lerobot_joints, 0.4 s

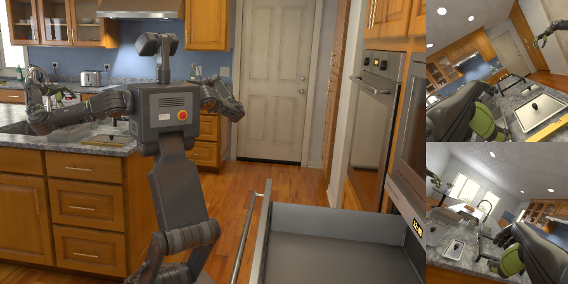R joints 41 58 -6 86 105 -64 -31, 551 -356 1174, 38 48 -79, 67 45 59, 34, tips 15 22 124, 21 71 126, 4 72 125, -12 72 121, -27 74 109. L joints 54 59 -25 79 116 -69 -40, 552 317 1160, 23 -51 -83, -58 61 -53, 84, tips 16 1 124, 24 -97 126, 6 -99 125, -10 -40 66, -21 -39 60. Torso joints 470. Base. Camera -1457 618 1487, 83 -49 -27, -51 -86 2
{"right_j1.pos": 40.5, "right_j2.pos": 58.3, "right_j3.pos": -5.7, "right_j4.pos": 85.8, "right_j5.pos": 105.1, "right_j6.pos": -64.4, "right_j7.pos": -30.7, "right_grip.pos": 36, "right_thumb_x.pos": 15.2, "right_thumb_y.pos": 22.0, "right_thumb_z.pos": 124.3, "right_index_x.pos": 21.4, "right_index_y.pos": 71.1, "right_index_z.pos": 125.8, "right_middle_x.pos": 4.4, "right_middle_y.pos": 71.7, "right_middle_z.pos": 125.4, "right_ring_x.pos": -12.3, "right_ring_y.pos": 71.8, "right_ring_z.pos": 121.5, "right_little_x.pos": -27.4, "right_little_y.pos": 73.7, "right_little_z.pos": 109.3, "left_j1.pos": 54.3, "left_j2.pos": 58.6, "left_j3.pos": -25.3, "left_j4.pos": 78.5, "left_j5.pos": 116.1, "left_j6.pos": -69.0, "left_j7.pos": -39.8, "left_grip.pos": 87, "left_thumb_x.pos": 15.6, "left_thumb_y.pos": 0.7, "left_thumb_z.pos": 124.1, "left_index_x.pos": 23.5, "left_index_y.pos": -97.5, "left_index_z.pos": 125.6, "left_middle_x.pos": 6.0, "left_middle_y.pos": -98.6, "left_middle_z.pos": 124.9, "left_ring_x.pos": -9.8, "left_ring_y.pos": -40.2, "left_ring_z.pos": 66.5, "left_little_x.pos": -21.3, "left_little_y.pos": -39.2, "left_little_z.pos": 59.5, "t1.pos": 470.2, "forward.pos": 0.0, "left.pos": 0.0, "turn_left.pos": 0.0}

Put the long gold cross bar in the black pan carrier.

{"right_j1.pos": 52.3, "right_j2.pos": 51.6, "right_j3.pos": -11.5, "right_j4.pos": 72.1, "right_j5.pos": 109.2, "right_j6.pos": -78.2, "right_j7.pos": -40.9, "right_grip.pos": 36, "right_thumb_x.pos": 15.4, "right_thumb_y.pos": 22.5, "right_thumb_z.pos": 124.4, "right_index_x.pos": 21.4, "right_index_y.pos": 71.1, "right_index_z.pos": 125.8, "right_middle_x.pos": 4.6, "right_middle_y.pos": 71.5, "right_middle_z.pos": 125.0, "right_ring_x.pos": -12.4, "right_ring_y.pos": 71.7, "right_ring_z.pos": 121.5, "right_little_x.pos": -27.5, "right_little_y.pos": 73.6, "right_little_z.pos": 109.3, "left_j1.pos": 52.4, "left_j2.pos": 59.1, "left_j3.pos": -34.8, "left_j4.pos": 94.2, "left_j5.pos": 99.2, "left_j6.pos": -62.0, "left_j7.pos": -23.3, "left_grip.pos": 49, "left_thumb_x.pos": 14.9, "left_thumb_y.pos": -20.6, "left_thumb_z.pos": 124.2, "left_index_x.pos": 23.5, "left_index_y.pos": -79.9, "left_index_z.pos": 125.6, "left_middle_x.pos": 6.0, "left_middle_y.pos": -80.6, "left_middle_z.pos": 125.2, "left_ring_x.pos": -9.8, "left_ring_y.pos": -40.2, "left_ring_z.pos": 66.4, "left_little_x.pos": -21.2, "left_little_y.pos": -38.9, "left_little_z.pos": 59.6, "t1.pos": 470.2, "forward.pos": 0.0, "left.pos": 0.0, "turn_left.pos": 0.0}
